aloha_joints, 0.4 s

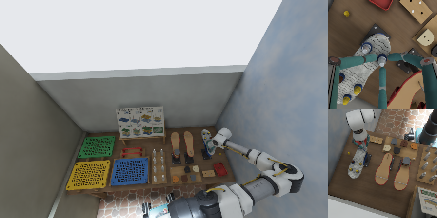R joints 37 95 -65 115 81 -58 -65, 379 -557 954, 8 3 -100, 5 100 4, 26, tips 0 -19 199, 17 9 199, -17 10 199. Torso joints 511. Base. Camera 48 -35 2033, 63 -18 -75, -28 -96 -1
[0.646, 1.666, -1.139, 2.002, 1.418, -1.006, -1.126, 0.15, 0.000, -0.019, 0.199, 0.017, 0.009, 0.199, -0.017, 0.010, 0.199, 0.511, 0.000, 0.000, 0.000]

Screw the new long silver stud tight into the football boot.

[0.627, 1.633, -1.094, 1.984, 1.414, -1.084, -2.077, 0.15, 0.000, -0.018, 0.199, 0.017, 0.009, 0.199, -0.016, 0.010, 0.199, 0.511, 0.000, 0.000, 0.000]
